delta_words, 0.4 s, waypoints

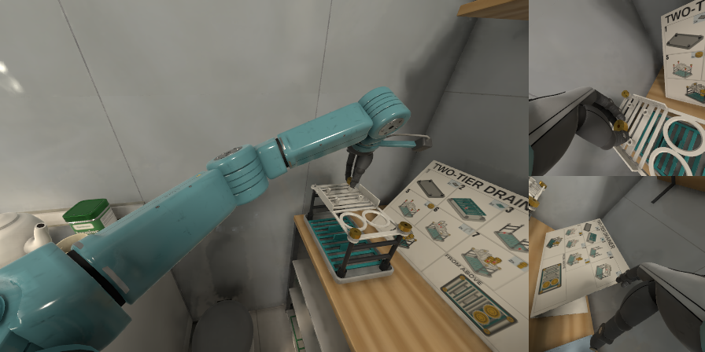R 540 275 43, 27 94 21, 51 -32 80, 96, tips 15 -12 123, 24 105 124, 6 106 125. L 250 253 429, 0 100 -1, -25 -1 -97, 16, tips 14 -30 124, 23 -61 125, 6 -62 125. Base. Head 34 29. Camera 508, 0 49 87, 100 0 0

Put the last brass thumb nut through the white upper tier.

R right 1 near 1 tipaway 0t500500500i499500500 L right 1 near 1 tipaway 0 close 15t501484495i499508497m500508497 B500501508
